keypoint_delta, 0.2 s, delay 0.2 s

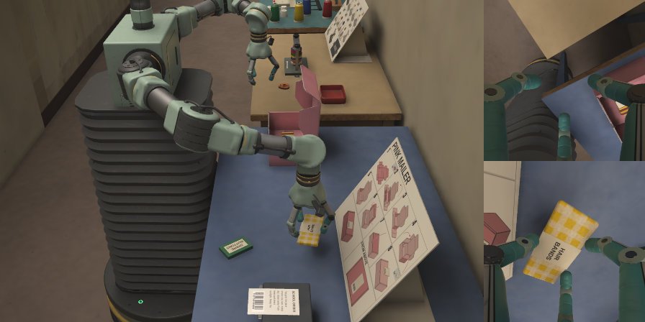R 140 904 1074, 0 100 0, -96 0 27, 64, tips 0 -45 147, 31 21 146, -31 21 146. L 38 809 1836, 0 100 0, 100 0 -5, 69, tips 0 43 144, 37 -21 144, -37 -21 144. Base. Camera 980, -2 54 84, 100 4 0

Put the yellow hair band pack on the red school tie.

R485455584474500509523499491t500515498i495493499m506491498 L500500500495500501504500500t500499499i501500501m500499500 B500500500
